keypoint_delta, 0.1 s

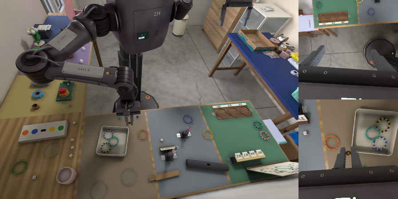R -49 658 302, 6 95 -32, -99 1 -15, 12. L 469 338 740, 7 90 -42, -100 8 -1, 110. Base. Camera 794, 7 82 56, 100 -8 0

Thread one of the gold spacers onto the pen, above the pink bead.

R549488499498499502522499501 L500500500 B500500500
